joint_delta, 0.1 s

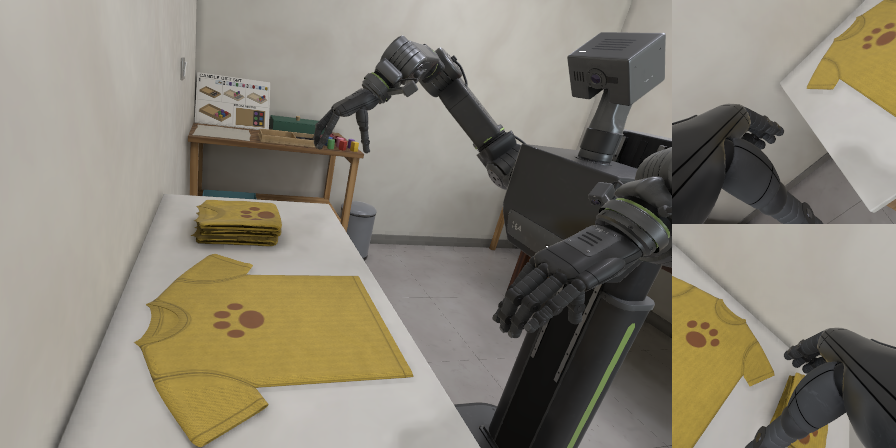R joints 138 31 -118 95 -82 68 -120, 557 -113 314, 0 0 -100, 100 0 0, 81, tips 13 -10 103, 18 89 104, 3 90 105, -11 90 102, -24 88 86. L joints 9 100 12 122 89 -71 35, 438 363 242, 0 0 -100, -100 0 0, 81, tips 13 10 103, 18 -89 104, 3 -90 105, -11 -90 102, -24 -88 86. Torso joints 627. Base. Camera 789 672 472, -27 -89 -37, -96 23 15

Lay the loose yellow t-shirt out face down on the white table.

L515482481501486492513500 B500500500
